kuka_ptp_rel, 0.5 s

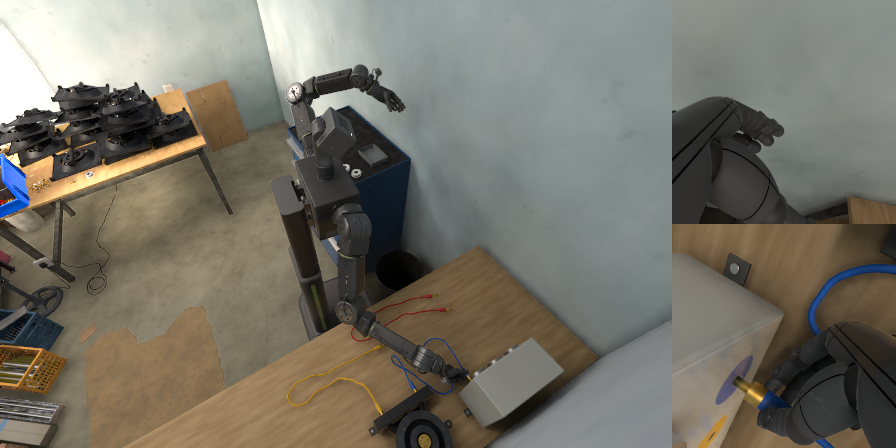R joints -22 26 57 82 54 -55 124, 284 -682 51, 95 -23 -22, -26 -20 -94, 10, tips 14 25 105, 20 48 106, 4 48 105, -9 36 47, -18 36 43. L joints -1 111 35 117 118 -58 97, 443 226 560, 20 -82 -54, -83 -43 35, 81, tips 13 10 103, 18 -89 104, 3 -89 105, -11 -90 102, -24 -88 86. Torso joints 810. Base. Camera -153 -851 1296, 16 62 -77, 94 -34 -8

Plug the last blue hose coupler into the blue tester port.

R: PTP_REL {A1 0.42, A2 -0.20, A3 0.07, A4 0.10, A5 -1.30, A6 0.09, A7 1.77}
R: GRIP(0.0)
L: PTP_REL {A1 -0.03, A2 0.07, A3 0.02, A4 0.01, A5 0.01, A6 0.05, A7 0.04}
